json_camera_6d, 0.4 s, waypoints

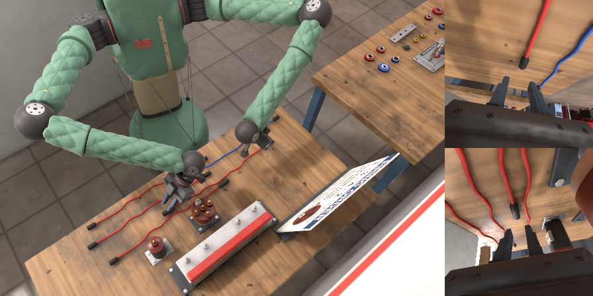R -200 208 1250, -48 75 46, 64 66 -39, 25. L 188 -38 1403, 48 9 87, -61 -68 41, 37. Base. Camera 1242, 0 -52 -85
{"right": {"position": [-0.200, 0.208, 1.250], "rotation": [0.596, -0.110, 0.796, 0.645, 0.656, -0.392], "gripper": 0.025}, "left": {"position": [0.188, -0.038, 1.403], "rotation": [-0.632, 0.725, 0.275, -0.606, -0.683, 0.408], "gripper": 0.037}, "base": [0.000, 0.000, 0.000]}

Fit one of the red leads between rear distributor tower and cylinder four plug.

{"right": {"position": [-0.200, 0.210, 1.251], "rotation": [0.595, -0.101, 0.797, 0.646, 0.651, -0.399], "gripper": 0.022}, "left": {"position": [0.188, -0.038, 1.403], "rotation": [-0.622, 0.729, 0.287, -0.603, -0.679, 0.418], "gripper": 0.037}, "base": [0.000, 0.000, -0.001]}
